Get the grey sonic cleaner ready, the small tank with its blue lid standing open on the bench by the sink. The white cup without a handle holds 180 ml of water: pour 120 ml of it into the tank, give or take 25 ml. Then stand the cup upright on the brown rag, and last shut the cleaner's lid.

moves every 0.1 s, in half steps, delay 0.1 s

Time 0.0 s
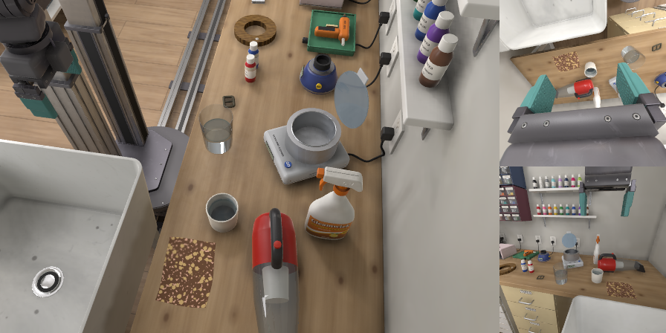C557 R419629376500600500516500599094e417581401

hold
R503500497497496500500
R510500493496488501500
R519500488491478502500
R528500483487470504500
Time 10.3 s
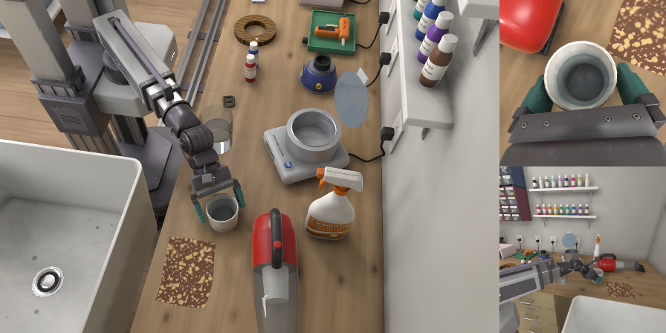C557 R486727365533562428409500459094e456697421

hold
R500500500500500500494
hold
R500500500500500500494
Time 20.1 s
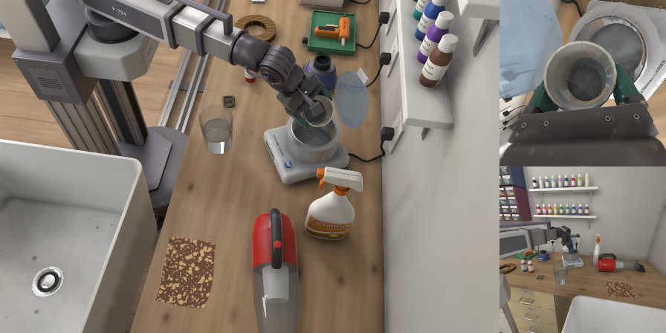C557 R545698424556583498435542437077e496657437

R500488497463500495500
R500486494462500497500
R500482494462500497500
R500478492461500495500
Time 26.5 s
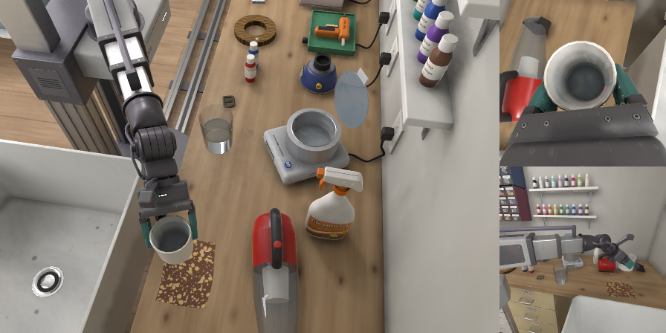C557 R465687331517561423402500479077e447657392

hold
R500500500
hold
hold
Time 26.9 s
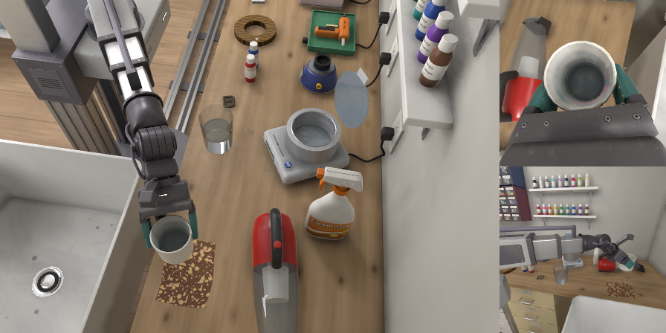C557 R465687331517561423402500479077e447657392

hold
hold
hold
hold
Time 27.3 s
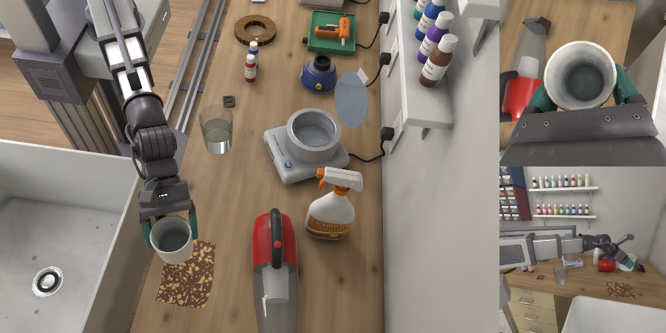C557 R465687331517561423402500479077e447657392

hold
hold
hold
hold
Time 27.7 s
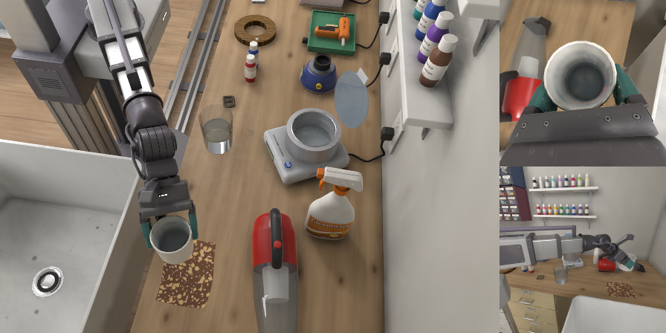C557 R465687331517561423402500479077e447657392

R500504500
R500514500e501514501
R500528500e501528501
R500542500e501540501
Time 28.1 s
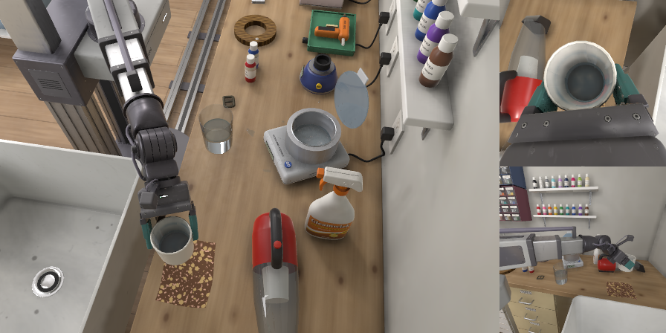C557 R465688331517561423402500479077e447658392

R500554500e501548499
R500562500e502550496
R500562500e502550496
R499556501e501550499
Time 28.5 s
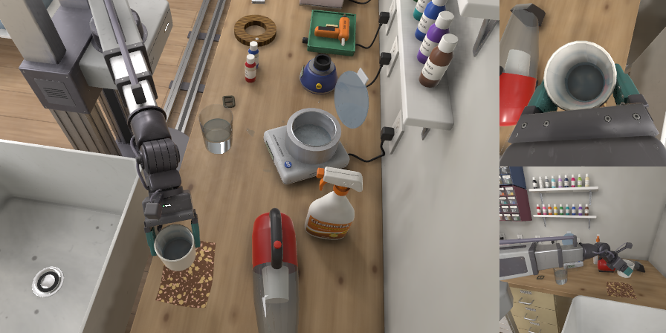C557 R465699331516563424402500479077e448667391

R499556501e501548501
R500558500e501548499
R500556500e501548499
R500556500e501548501
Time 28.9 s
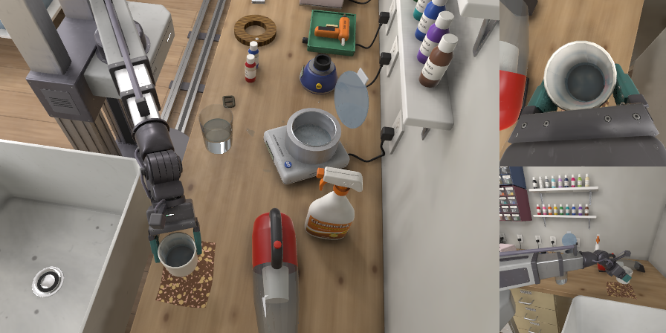C557 R465709331516563424402500479077e448677391

R501554501e501548501
R500554500e501548501
R500556500e500548500
R499552501e500548500
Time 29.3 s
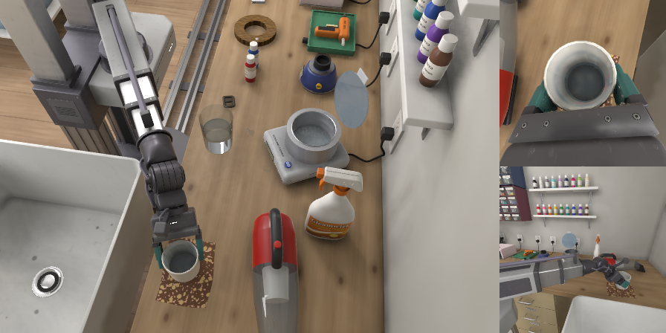C557 R465718331516563424402500479077e448687391

R500544500e501548504
R500532500e501536504
hold
hold
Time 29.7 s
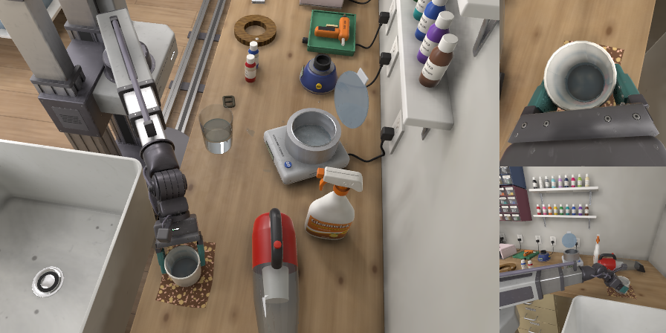C557 R465727331517561423402500479077e447696391

hold
hold
hold
hold
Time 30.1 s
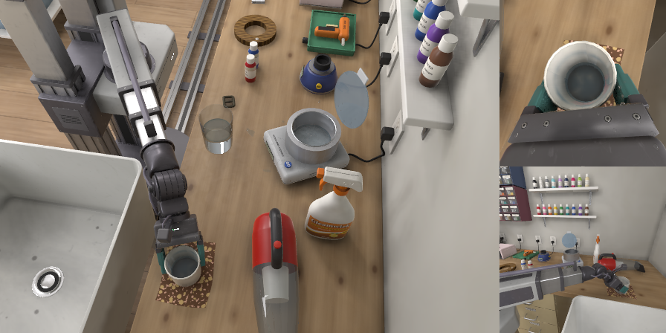C557 R465727331517561423402500479077e447697392

R500500500500502500517
hold
R500500500500500500500
hold
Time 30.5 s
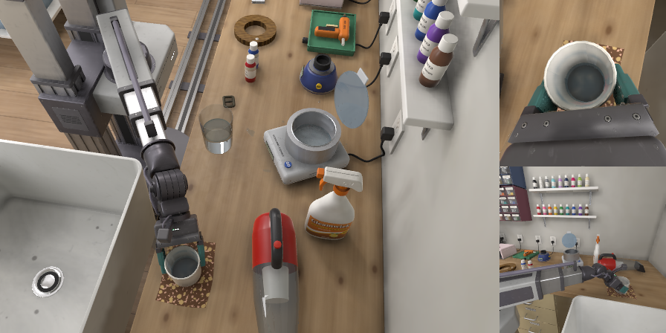C557 R465727331516562423402500480077e448697391

hold
hold
hold
hold
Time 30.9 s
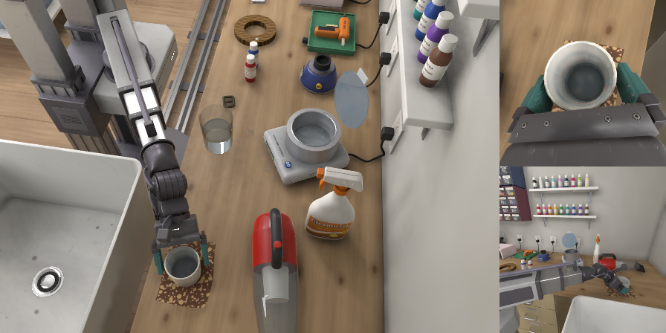C557 R465727331516561423402500480094e448697391

hold
hold
hold
hold
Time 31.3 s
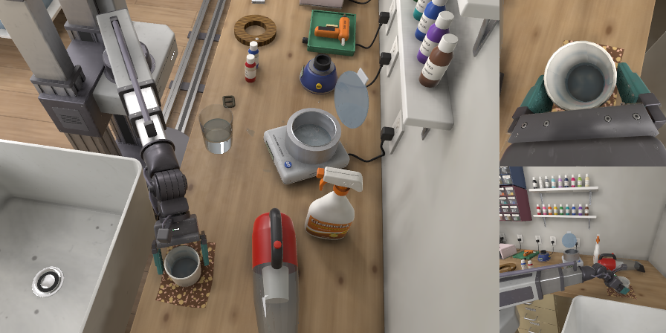C557 R465727331516561423402500480094e448697391

hold
hold
hold
hold
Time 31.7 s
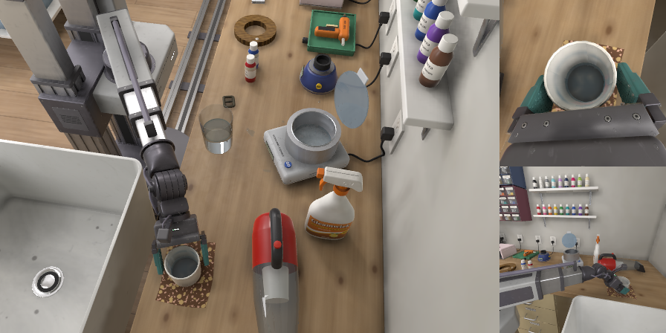C557 R465727331516561423402500480094e448697391

hold
R500498500
R500490500e500490500
R500478500e500478500
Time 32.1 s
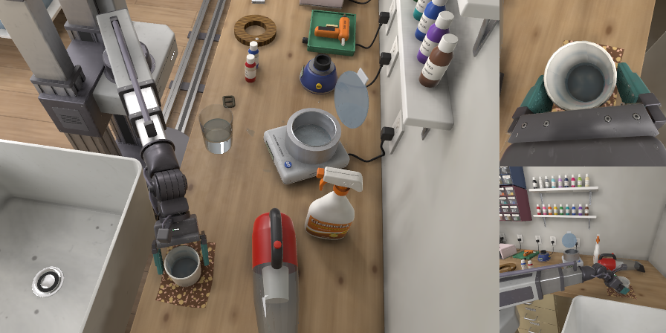C557 R465727331516561423402500480094e448697391

R500466500e500466500
R500458500e500458503
R500450500e500454503
R500440500e500450506
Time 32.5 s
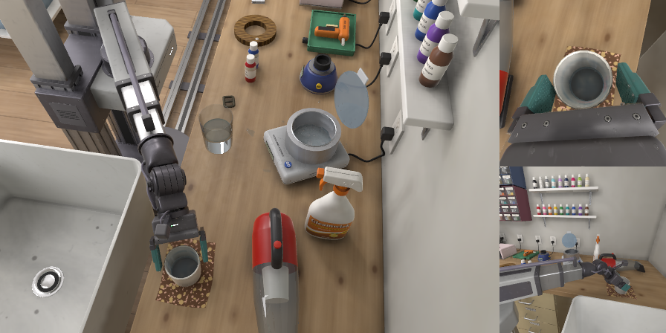C557 R465720331516561423402500480094e448691391

R500438500e500450506
R500440500e498452504
R500440500e500452503
R500442500e500450503
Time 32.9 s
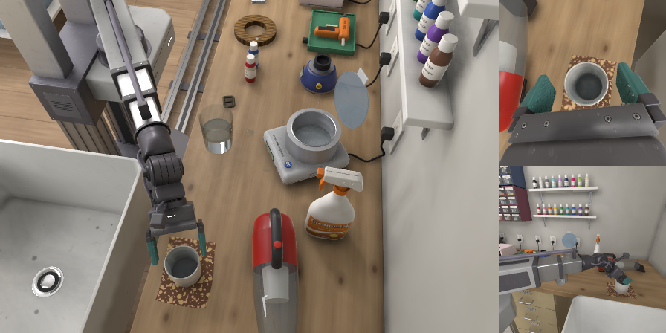C557 R465709331516560422402500480094e447681392

R500444500e500452500
R500446500e500452500
R500444500e500452500
R500444500e500452500
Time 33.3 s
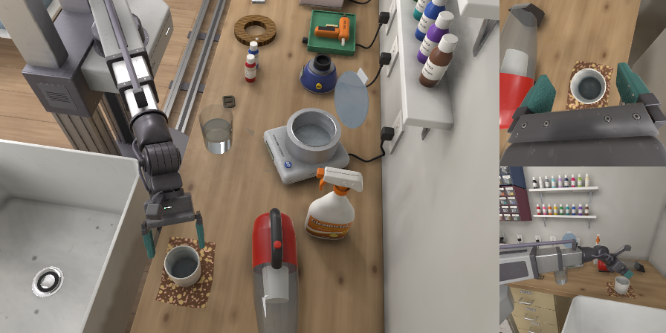C557 R465700331516560422402500480094e447671392

R500442500e500452503
R500442500e500450503
R500444500e500450500
R500444500e500452500
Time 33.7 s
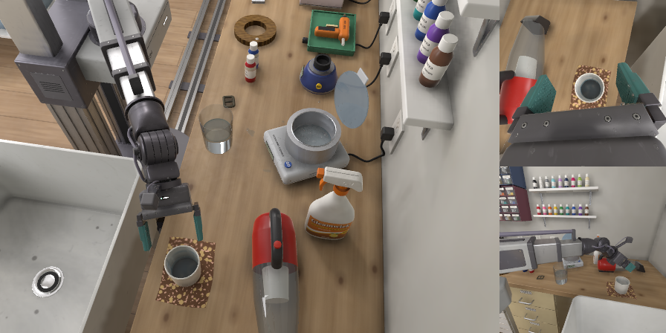C557 R465690331516560422402500480094e447661392

R500442500e499452501
R500442500e499452501
R500442500e500452500
R500444500e500452500
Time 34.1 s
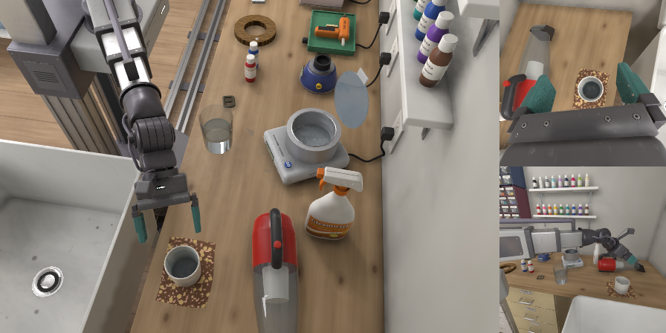C557 R465679331516560422402500480094e447651392

R500444500e500452500
R500448500e500452500
R500454500e500452497
R500464500e502460496
